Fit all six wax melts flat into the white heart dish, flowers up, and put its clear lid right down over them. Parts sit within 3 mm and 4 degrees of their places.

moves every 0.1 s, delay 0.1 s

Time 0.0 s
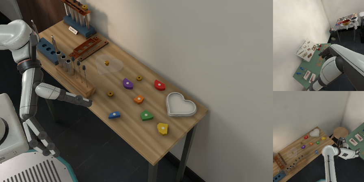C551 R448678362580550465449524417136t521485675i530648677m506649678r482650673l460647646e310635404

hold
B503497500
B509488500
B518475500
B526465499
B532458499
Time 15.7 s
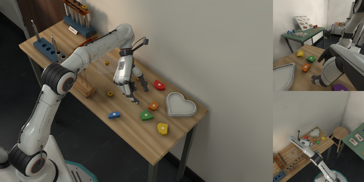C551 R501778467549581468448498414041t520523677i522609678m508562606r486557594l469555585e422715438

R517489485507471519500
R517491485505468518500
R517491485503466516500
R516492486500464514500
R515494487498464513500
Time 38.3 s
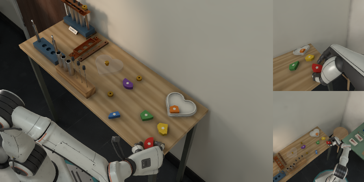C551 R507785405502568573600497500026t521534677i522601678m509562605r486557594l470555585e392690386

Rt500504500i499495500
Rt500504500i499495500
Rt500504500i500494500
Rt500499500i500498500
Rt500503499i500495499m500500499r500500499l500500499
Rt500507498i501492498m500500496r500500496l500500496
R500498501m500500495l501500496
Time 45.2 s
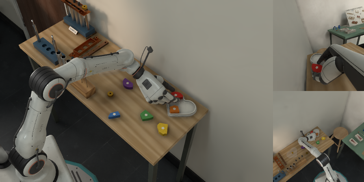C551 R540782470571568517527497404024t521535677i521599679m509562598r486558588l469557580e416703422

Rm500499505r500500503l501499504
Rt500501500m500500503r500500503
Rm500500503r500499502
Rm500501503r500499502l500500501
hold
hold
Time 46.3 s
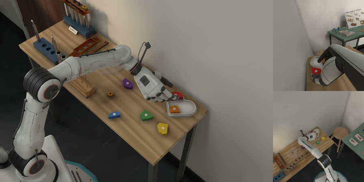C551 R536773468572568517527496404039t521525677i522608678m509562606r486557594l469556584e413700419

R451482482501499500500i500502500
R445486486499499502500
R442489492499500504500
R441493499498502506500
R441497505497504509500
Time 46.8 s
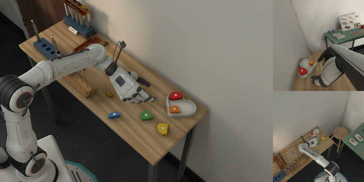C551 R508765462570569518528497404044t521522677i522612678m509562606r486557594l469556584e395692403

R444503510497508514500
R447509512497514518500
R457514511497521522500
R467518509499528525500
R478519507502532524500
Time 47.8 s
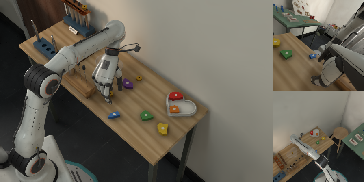C551 R470778468511599489444497417044t521522677i522612678m509562606r486557594l469556584e412702425

R505501502510537509500
R509496504510537507500
R515492511509537504500
R520490519506536502500
R523491528502530500500
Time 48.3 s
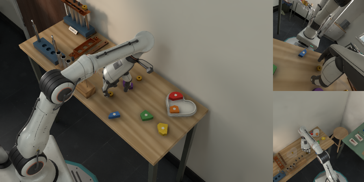C551 R472778472497600502406498466044t521522677i522612678m509562606r486557594l469556584e424706422

R523493533500523499500
R520497533499517499500
R517501527498512499500
R512505520499507499500
R508507513500504499500
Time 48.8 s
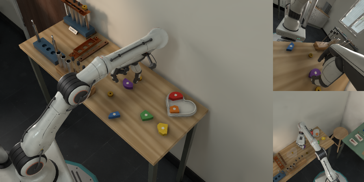C551 R484776489497600500400497507044t521522677i522612678m509562606r486557594l469556584e436718429

R505505506
hold
hold
hold
hold
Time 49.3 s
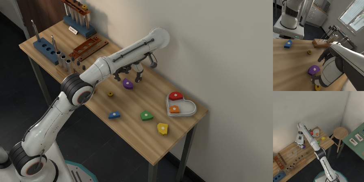C551 R485777492498600500400498509044t521522677i522612678m509562606r486557594l469556584e439722431

R500508499t500505500i500497500
R500515498t500507500i500495500
R500516498
R500512499t500505500i500495500
R500506499t500505500i500495500
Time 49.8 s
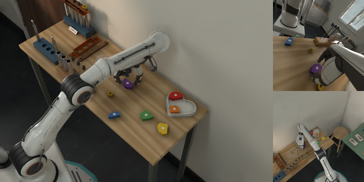C551 R485783492498600500400498509035t521528677i522607678m509562606r486557594l469556584e439722431

R500501499t500505500i500495500
Rt500505500i500495500
Rt500505500i500495500
Rt500501500i500499500
Rt500505499i500496499m500500498r500500498l501500499
Rt501508498i501493498m500499495r500500496l501501496
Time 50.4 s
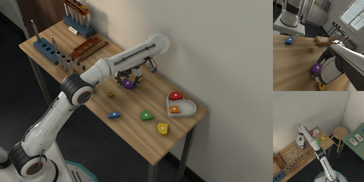C551 R486784492498600500400498509028t521533677i522602678m509562606r486557594l469556584e439722431

Rr500500496
R499498498t501508498i501492499m500500495r500500496l501501496
R497490495500499500500m500500495r500500496l501501497
R493482490501496500500r500500496l501501497
R485479480502491500500t500507499m500500496r500501496l500501497
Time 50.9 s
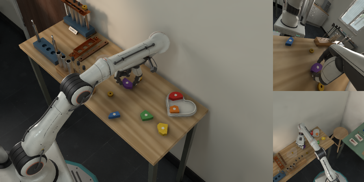C551 R485782491498600500400498508026t522534676i522602678m509561598r486557587l470557579e438721430

R477482470503485500500m500500496r500501496l500500497
R470486460502479500500m500500496r499501496l500500497
R466490454500473501500m500500496r499501496l500501497
R469494453498467501500
R477498455496463500500m500502498r500502498l500501498
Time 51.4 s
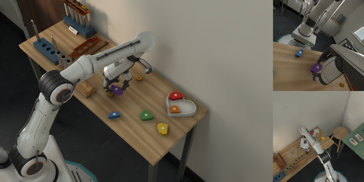C551 R473775475498600505403499477026t522534677i522601678m509561592r486558582l470558574e424706420

R491499463494461499500
R504499469493460498500
R516498475494460498500m500501499r499502499
R526497478496459498500
R535495482497459499500
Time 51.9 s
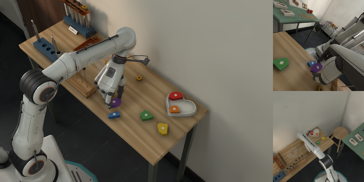C551 R471773456501600499443500418027t522534677i522601678m509563590r486560580l469559573e411698415

R541494486498459499500
R548494490499459500500
R553494492499459500500
R557495495499460500500
R562495498500459500500
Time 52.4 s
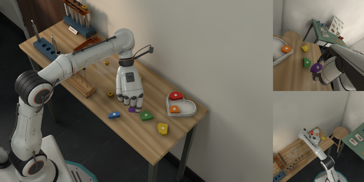C551 R497771448500600498523498403027t522534677i522601678m509564589r485561580l469559572e409696412

R563497501500462500500
R564498503500465499500
R563500507501469498500
R562501509501472497500
R556502510501476496500
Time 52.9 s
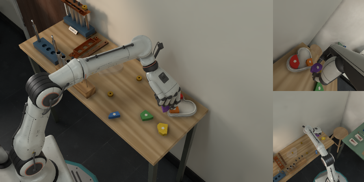C551 R528770450497600496574500433027t522534677i522601678m509564589r485561580l469559572e417699412

R550503511502480496500
R542505510503484497500
R534506508503487497500
R524507506502491497500
R516508505502494497500
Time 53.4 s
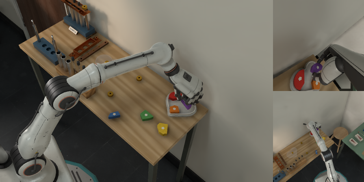C551 R554774456500600498593499465027t522534677i522601678m509564589r485561580l469559572e430706414

R508506503
R503502500
hold
hold
hold
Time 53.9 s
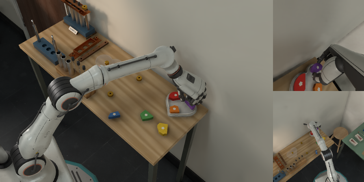C551 R557776457502600499595498468027t522534677i522601678m509564589r485561580l469559572e432708415

hold
hold
R499499500
hold
R499498500
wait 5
R499500500t499506499i500493499
R499501500t499505499i500494499m500500502r500500501l501500501
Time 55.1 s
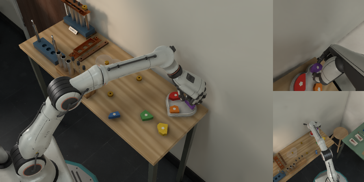C551 R557776457502600499595498468027t522534677i522601678m509564589r485561580l469559572e432708415

R499503499t499504499i500495499m500499503r500499503l501499502
R499504499i501496499m500499504r500499504l501499503
R499504499m500499504r500499504l501499503
R499504500t500504500m500499504r500499503l501499503
R499504500i500497500m500500503r500499503l501499503
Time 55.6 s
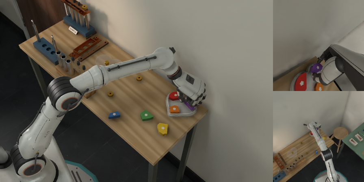C551 R557778457502600499595498468027t521533676i522601678m509563594r486560584l469558576e432708415

R499504499m500500503
R500504499t501504499r500499502
R500504499t501503499m500500502l501500501
R500504499
R500503499
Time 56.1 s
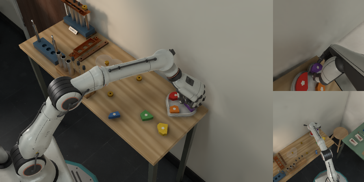C551 R557781457502600499595498468027t521534677i521602678m509562598r486558587l470557579e432708415

Rr500500501l500500501
Rm500500501
R499499500
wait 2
Rt500501500i500498500
Rt501500500i500499500
Rt500499500i500501500
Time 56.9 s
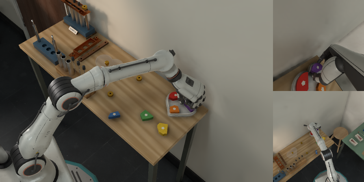C551 R557782457502600499595498468027t521533677i521602678m509562599r486558588l469557580e432708415

Rt500498500i500502500
hold
hold
Rt500498500m500500503r500499502l500499502
Ri500499500m500500504r500500503l500500502
Rm500500505r500500503l501499503
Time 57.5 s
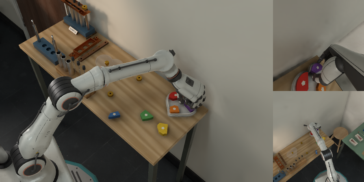C551 R557782457502600499595498468031t521531677i521604678m509562600r486558589l469557580e432708415

Rr500500503
Rl501500502
R499493499t500495500i500505500r500499502l500500502
R499482499t500494500
R494476497504502498500m499500501
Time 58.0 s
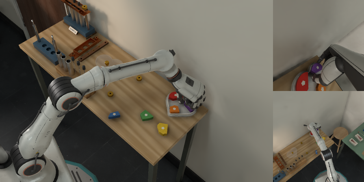C551 R557781457502600499595498468033t521529677i521604678m509562605r486557593l470556584e432708415

R484481492513507495500
R475489488520511492500
R469494486521513490500
R465498486521514489500
R460500487518515490500
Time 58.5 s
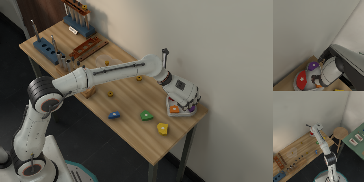C551 R548773454515596522589497454040t521524677i522609678m508562605r486557594l469556585e416697405

R455501488515515491500
R450502489511517493500
R447504489507520494500
R448504488505521495500
R452504489503519496500
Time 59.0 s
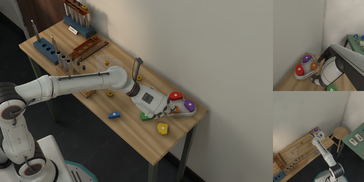C551 R525773449542583537570497428040t521524677i522609678m508562605r486557594l469556585e390690393

R459505491502517497500
R466505493502514497500
R477509495502510499500
R488512497501506500500
R496510499
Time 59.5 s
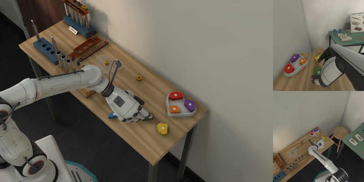C551 R505775444558576528546497411040t521524677i522609678m508562605r486557594l469556585e382690387

R499504499
hold
hold
hold
hold
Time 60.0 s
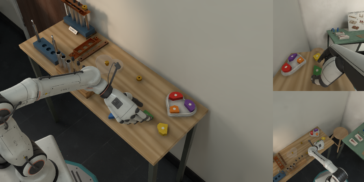C551 R504778444559576527545497411040t521524677i522609678m508562605r486557594l469556585e383690387

hold
R500500500
hold
R500500499
R500500499
hold
Rt500503500i500498500
R500506499t500507500i500494500
R500514499
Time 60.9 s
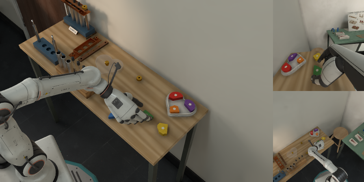C551 R504778444558577527545497411040t521524677i522608678m508562605r486557594l469556585e383690388

R500516500t500505500i499494500
R500513500t500504500i499494500
R500508500t500504500i500494500
Rt500504500i500493500
Rt500504500i500493499
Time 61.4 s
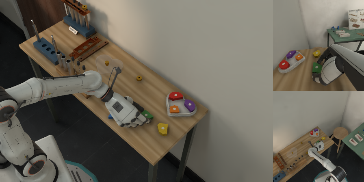C551 R504785444559577527545497411027t521533677i521600679m508562605r486557594l469556585e386690390

Rt501500500i500497499
Rt500504499i500495499m500500499r500500499l501500499
Rt501508498i501492498m501500495r500500496l501501496
hold
Ri501492498m500500495r500500496l501501496
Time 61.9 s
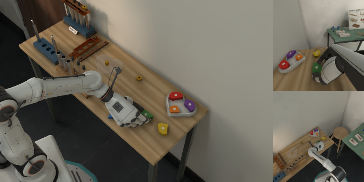C551 R504785444558577527545497411024t521534677i522597678m509562604r486557592l470556583e386690390

R500499499m500500496r500500496l501501497
R501493499t501508499m500500496r500500496l501501497
R504484499500501500500m500500496r500501496l500501497
R513481500500503499500m500500496r500501496l500500497
R525483501501504499500m500500496r500501496l500501497
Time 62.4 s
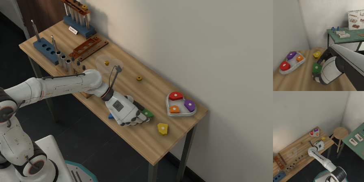C551 R505782444559577526544497410023t521534677i522596678m509562596r486557586l470558578e385690389

R536485502501505499500m500500496r500501496l500501497
R543484503500505499500m500501496l500501497
R547486504500506500500r499502498
R548491506500507500500
R544497509500506499500
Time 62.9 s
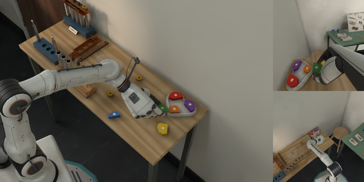C551 R525773445561576521536498407024t521534677i522596678m509563590r486559581l469559573e397691399

R539501511500506498500m500501499r500502499l500501499
R532503509500505499500
R527504507500503500500
R518506505
R510509503500501499500
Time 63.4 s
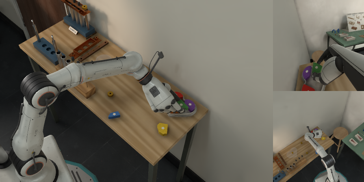C551 R545774449562577515526498403024t521534677i522596678m509564589r486561580l469560572e414698412

R504506501
hold
R499499499
hold
hold
